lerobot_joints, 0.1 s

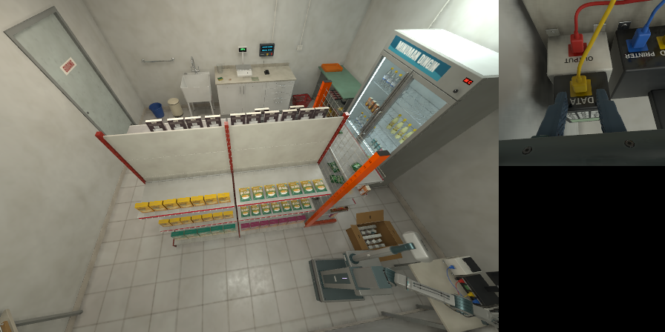R joints 33 53 10 58 32 34 -57, 809 -293 128, 72 9 -69, -11 99 1, 34. Torso joints 465. Base. Camera -1113 3 1804, 4 57 -82, 100 -4 2
{"j1.pos": 32.7, "j2.pos": 53.4, "j3.pos": 10.2, "j4.pos": 58.0, "j5.pos": 32.0, "j6.pos": 34.0, "j7.pos": -56.8, "grip.pos": 31, "t1.pos": 465.4, "forward.pos": 0.0, "left.pos": 0.0, "turn_left.pos": 0.0}

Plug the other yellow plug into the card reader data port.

{"j1.pos": 34.3, "j2.pos": 44.9, "j3.pos": 11.2, "j4.pos": 67.9, "j5.pos": 32.6, "j6.pos": 33.2, "j7.pos": -57.1, "grip.pos": 67, "t1.pos": 465.4, "forward.pos": 0.1, "left.pos": 0.0, "turn_left.pos": 0.0}
